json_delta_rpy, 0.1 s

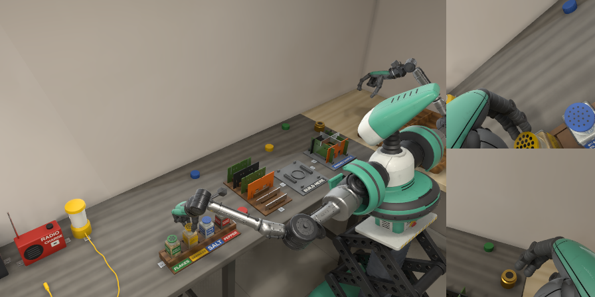R 446 -358 301, 14 45 -88, 99 -5 13, 60, tips 16 9 125, 24 84 125, 6 84 125, -10 41 66, -22 39 59. L 383 721 115, 0 -1 -100, -100 -1 0, 27, tips 15 -24 124, 24 -66 125, 6 -66 125, -10 -42 56, -22 -41 51. Base. Camera -500 1246 1130, 66 -51 -56, -61 -79 0

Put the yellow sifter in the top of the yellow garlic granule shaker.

{"left": {"position": {"x": 0.0, "y": -0.5, "z": -2.6}, "grip": 0.13}}
